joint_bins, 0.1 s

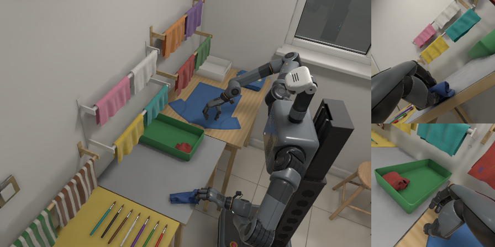R joints 98 131 -133 126 -86 21 -171, 389 -342 121, 0 26 -97, 100 -4 -1, 35, tips 17 21 123, 26 73 125, 6 73 125, -15 73 121. L joints 35 68 -108 114 -73 -80 138, 408 155 31, 76 -15 -64, -63 12 -77, 6, tips 17 -38 122, 24 -58 125, 6 -64 123, -13 -57 121. Torso joints 618. Base. Camera 465 1039 1346, 4 -73 -68, -99 -12 7

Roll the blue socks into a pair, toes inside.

128 128 128 128 128 128 128 95 128 128 128 128 128 128 128 128 128 128 128 128 129 131 128 132 132 132 125 0 128 128 128 128 128 128 128 128 128 128 128 128 128 128 128 128
